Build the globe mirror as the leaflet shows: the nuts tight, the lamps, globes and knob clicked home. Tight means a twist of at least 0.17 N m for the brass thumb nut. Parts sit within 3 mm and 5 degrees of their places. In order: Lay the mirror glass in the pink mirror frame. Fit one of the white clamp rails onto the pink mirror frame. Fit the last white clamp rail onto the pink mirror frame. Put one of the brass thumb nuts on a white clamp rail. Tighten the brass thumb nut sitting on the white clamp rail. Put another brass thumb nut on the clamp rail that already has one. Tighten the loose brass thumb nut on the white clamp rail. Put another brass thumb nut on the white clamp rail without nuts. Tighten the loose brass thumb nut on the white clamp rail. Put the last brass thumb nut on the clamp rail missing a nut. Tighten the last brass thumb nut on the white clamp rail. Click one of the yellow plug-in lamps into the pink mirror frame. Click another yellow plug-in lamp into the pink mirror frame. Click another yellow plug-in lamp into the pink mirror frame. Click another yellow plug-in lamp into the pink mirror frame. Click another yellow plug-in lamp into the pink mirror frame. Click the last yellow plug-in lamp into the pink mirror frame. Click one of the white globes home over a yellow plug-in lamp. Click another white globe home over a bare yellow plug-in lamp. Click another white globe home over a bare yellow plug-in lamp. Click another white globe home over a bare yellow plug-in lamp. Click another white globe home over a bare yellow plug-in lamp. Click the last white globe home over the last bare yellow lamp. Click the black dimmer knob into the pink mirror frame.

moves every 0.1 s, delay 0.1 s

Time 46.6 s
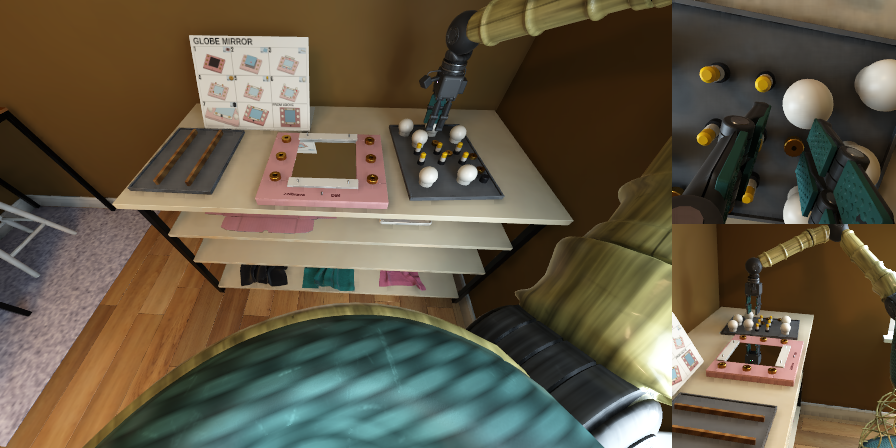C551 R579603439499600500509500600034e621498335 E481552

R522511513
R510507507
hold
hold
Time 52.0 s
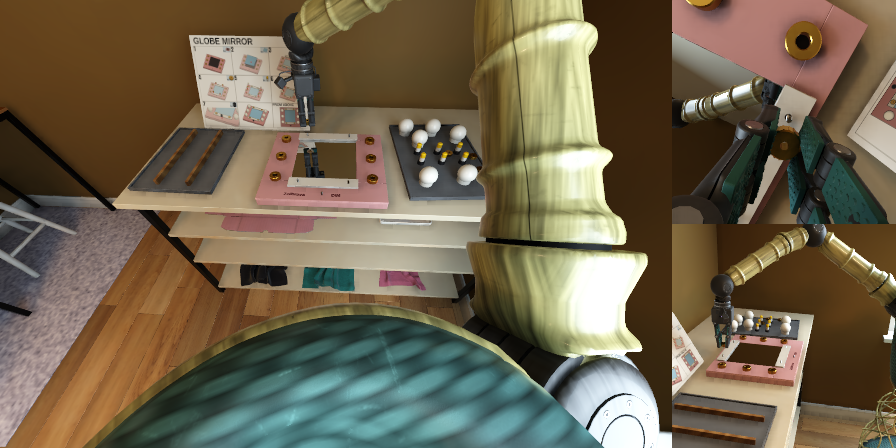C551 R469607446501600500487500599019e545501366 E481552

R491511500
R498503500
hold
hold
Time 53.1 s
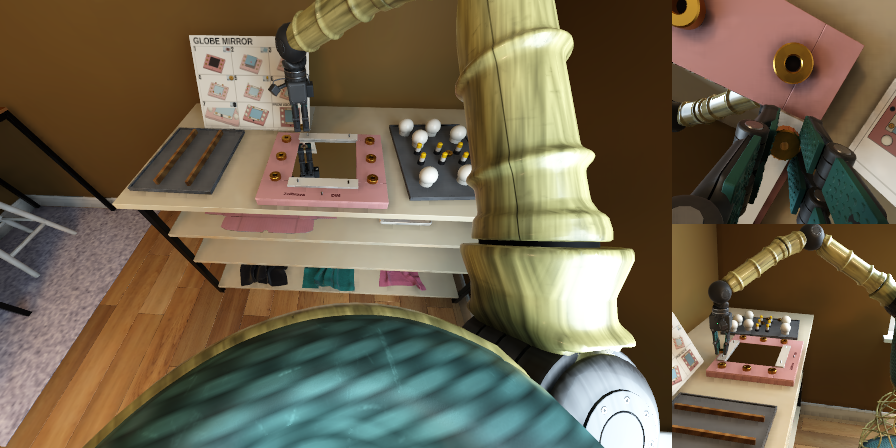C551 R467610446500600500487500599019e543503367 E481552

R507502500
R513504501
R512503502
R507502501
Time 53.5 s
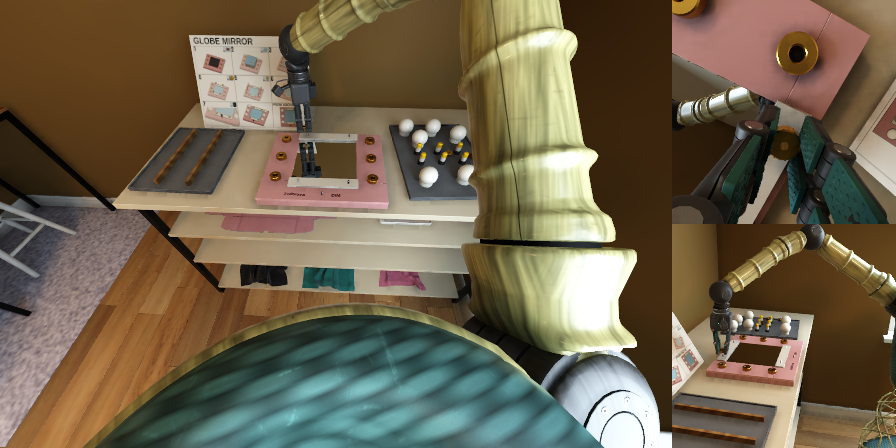C551 R470611447500600500487500599019e545503367 E481552

R502503500
R500504500500503500500
R500504500500523500500
R500504499500544500500e484490493
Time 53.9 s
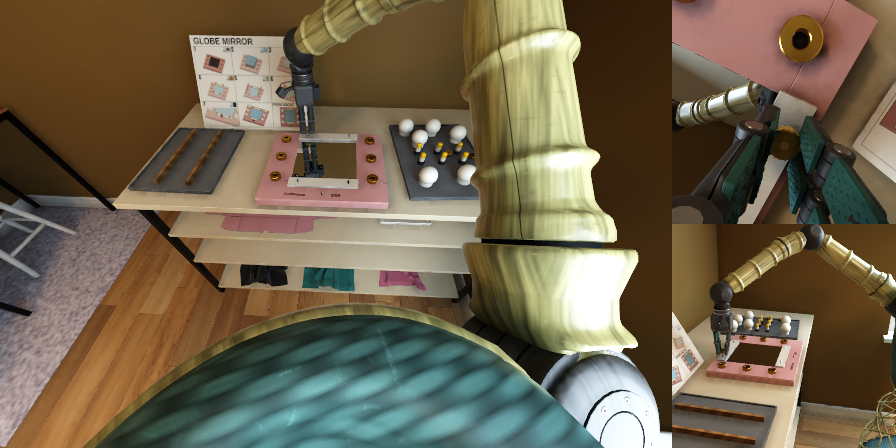C551 R472613447500600500493500600019e545502367 E481552

R499503497500553500500
R499503498500554500500
R499503499500554500500
R500505498499551500500
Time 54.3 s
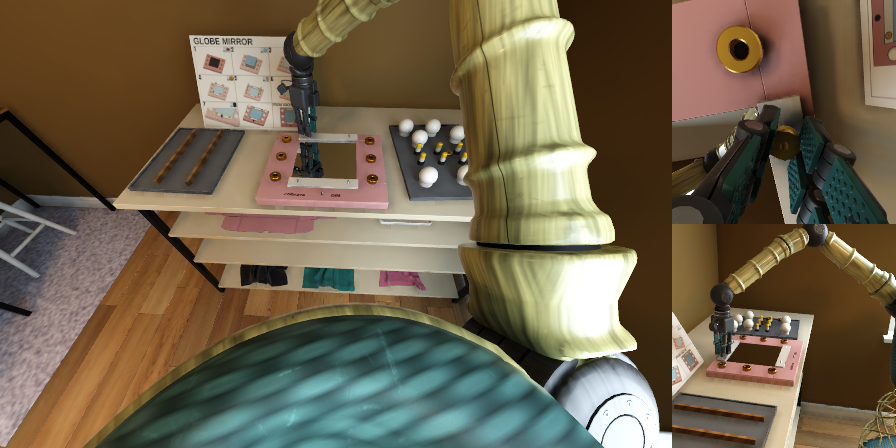C551 R471614447500600500566500576019e534497362 E481552

R500504498499532500500
hold
R500504498499501499500
hold
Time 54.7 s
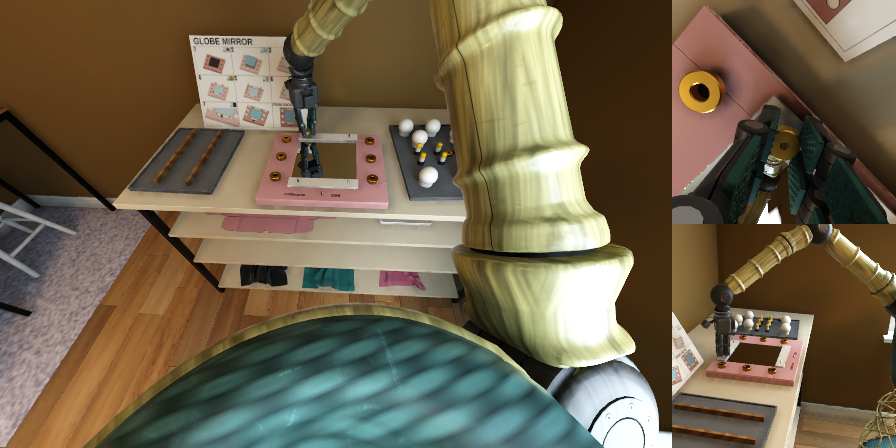C551 R471615447499600501589500545019e530495360 E481552

R500504498499500500510
R501504498499500500508
R501504498499499500500
hold
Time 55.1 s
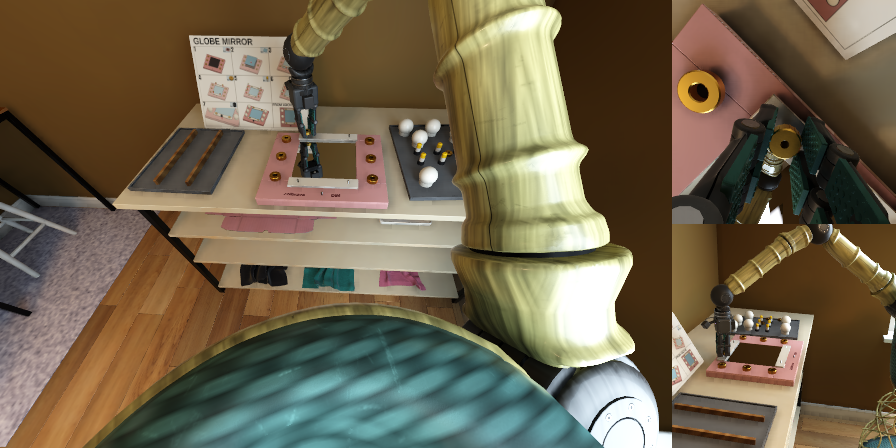C551 R472616446500600500590500544028e529495360 E481552

R500499498
R505501492
R507502490
R498501510
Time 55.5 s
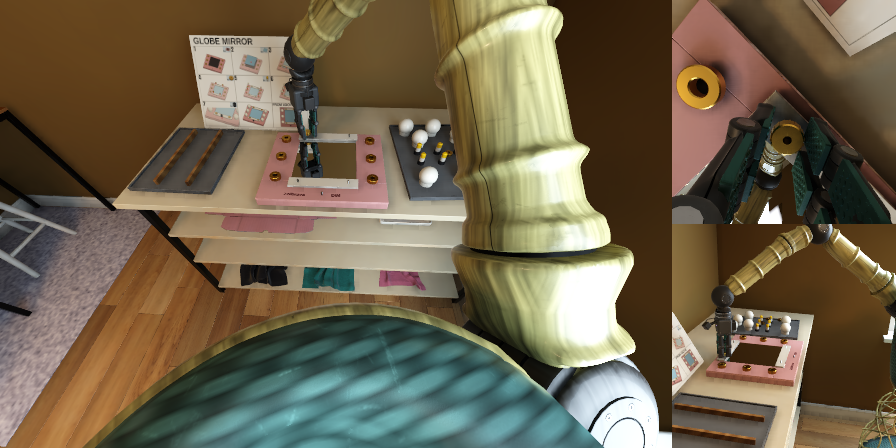C551 R472616445500600500589500545028e530494360 E481552

R486500531e489526517
R483502527
R490501504
R505497477
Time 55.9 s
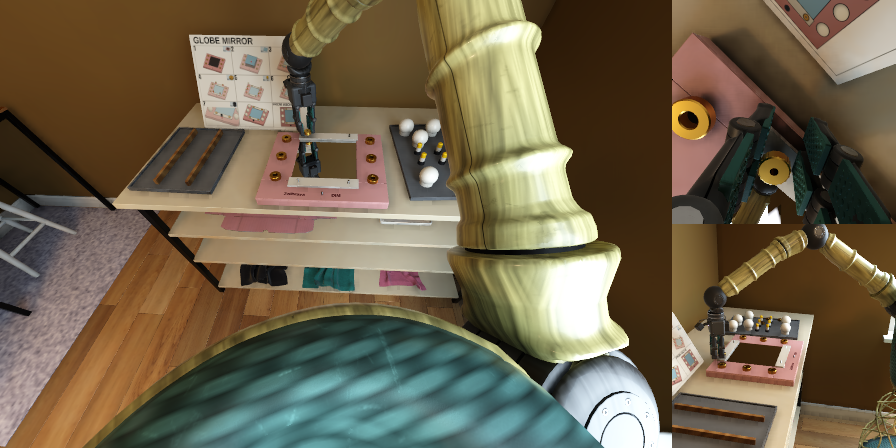C552 R468617452500600499589500545028e527501363 E481552

R516497463
R516499472
R509499495
R495501522
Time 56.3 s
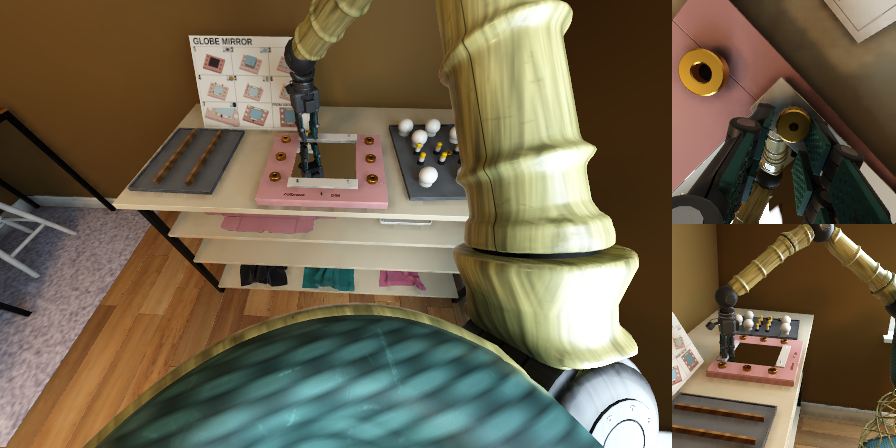C551 R474616442500600501589500545028e531493359 E481552

R484501537
R484501527
R490500505
R504499477
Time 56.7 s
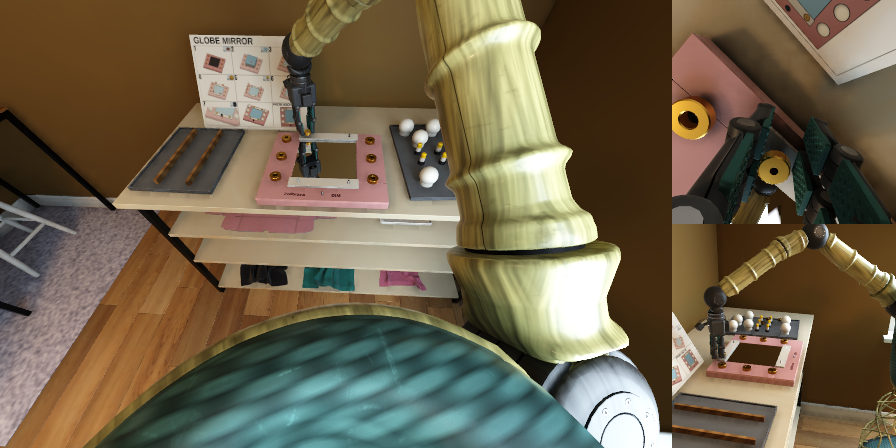C552 R469616452500600500589500545028e527500363 E481552

R516498463e517472483
R516499472e517480488
R509499495
R495501522
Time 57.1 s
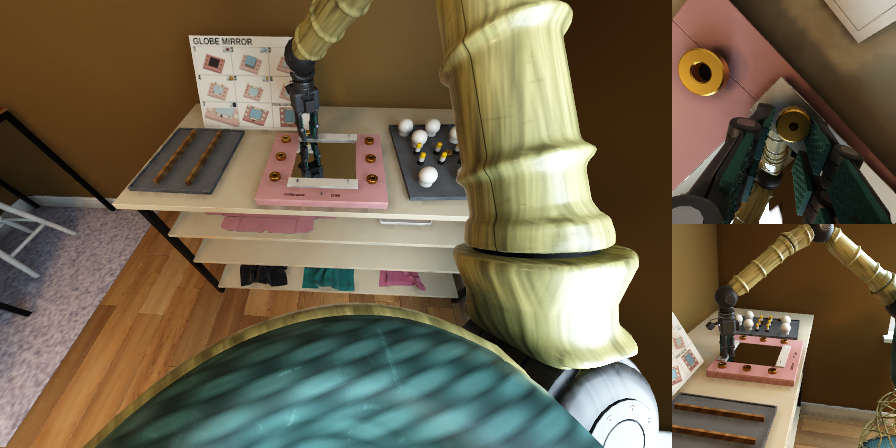C551 R473616442500600501589500545028e531493359 E481552

R484501537
R484500527
R491500505
R504499477
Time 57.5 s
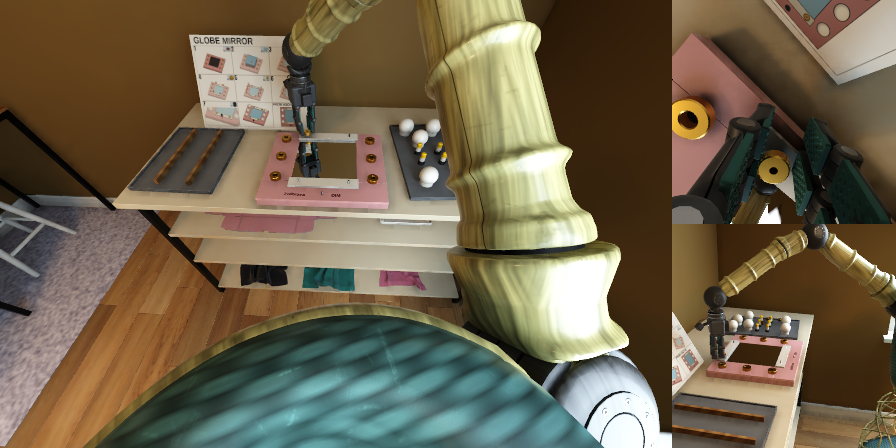C552 R468617452500600499589501545028e527501363 E481552

R515498463
R516499472
R510499495
R496501522
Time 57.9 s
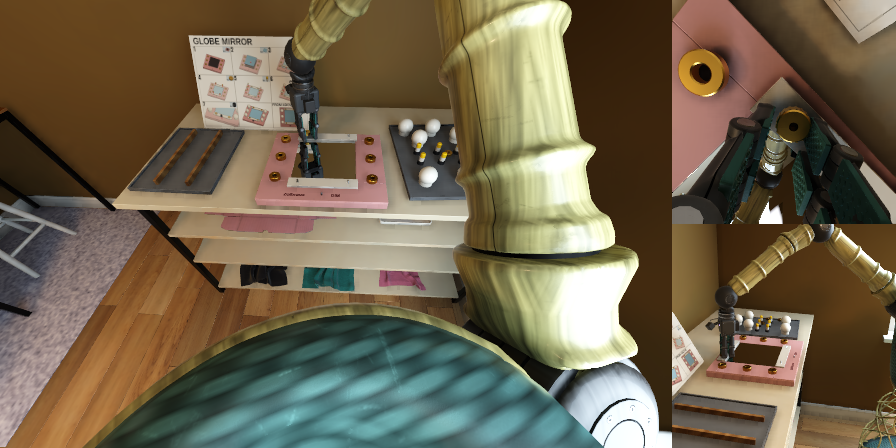C551 R473616442500600501589500545028e531493359 E481552

R484501537e487529519
R484500527e487523514
R490501505e493506503
R504499478e505484490
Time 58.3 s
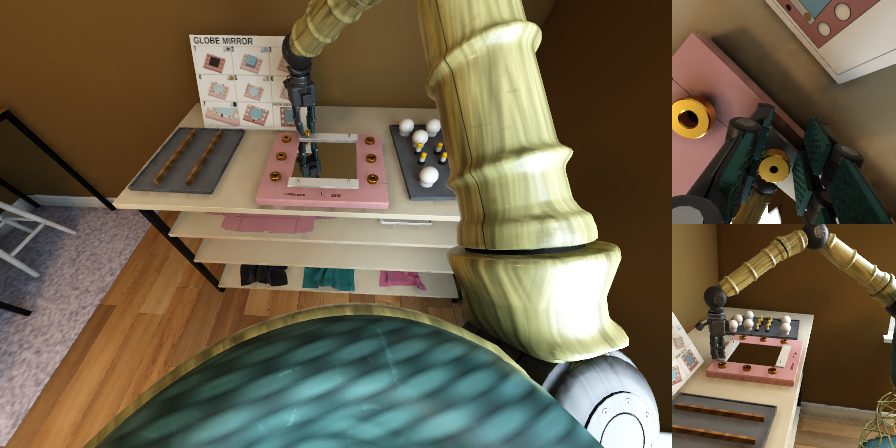C552 R468616452500600499589501545028e527501363 E481552

R515498463e515471482
R517498472
R510499495
R495501523
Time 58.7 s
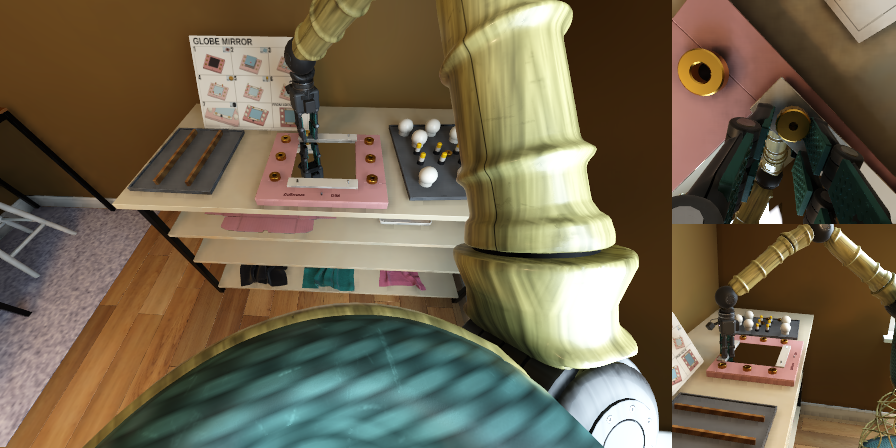C551 R473616442500600501589500545028e531493359 E481552

R484501538
R484501527
R491501505
R504499478
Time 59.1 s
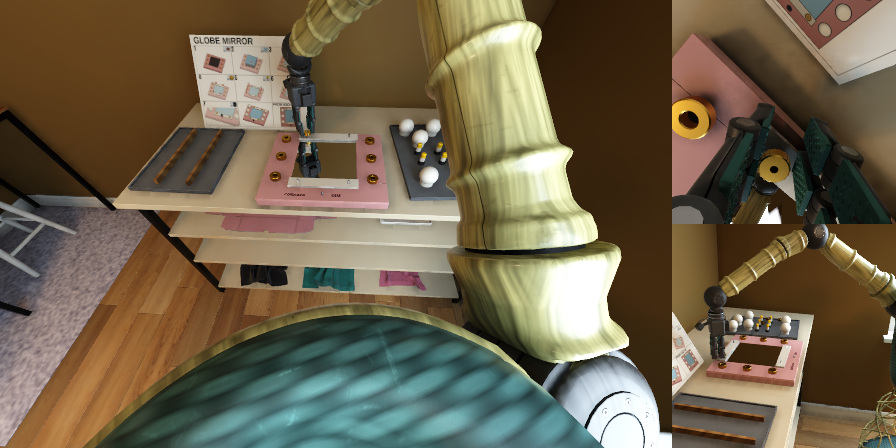C551 R468617452500600499589501545028e527501363 E481552

R515498464
R517499473
R510499495
R495501523
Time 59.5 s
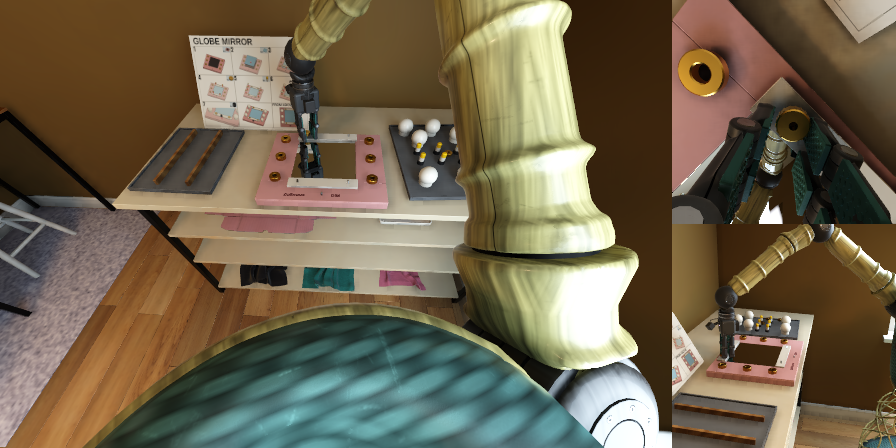C551 R473616442500600501589500545028e531493359 E481552

R484501537
R484501527e487523514
R491500505
R504499478
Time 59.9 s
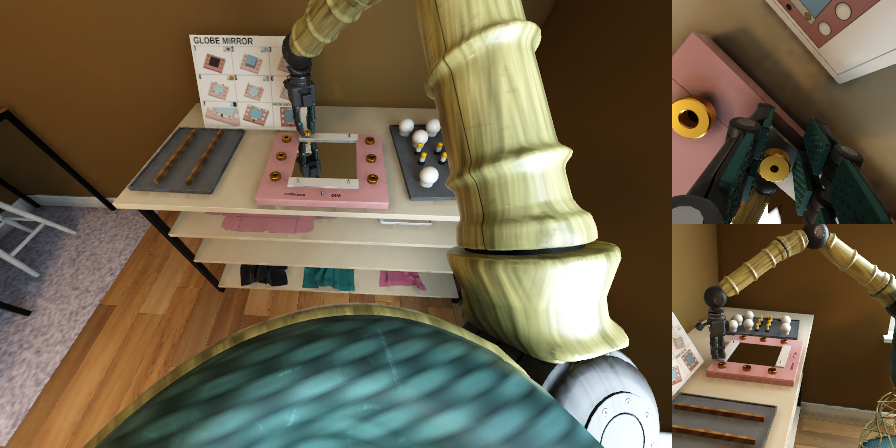C552 R468617452500600499589501545028e527501363 E481552

R515498464
R516499473
R510498495
R495500522
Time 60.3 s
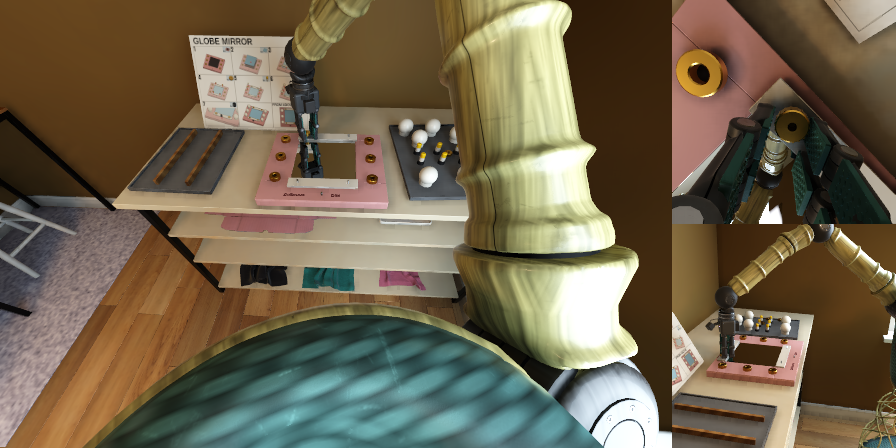C551 R473616443500600501589500545028e531493359 E481552

R484501537
R484501528
R491501505
R504499478
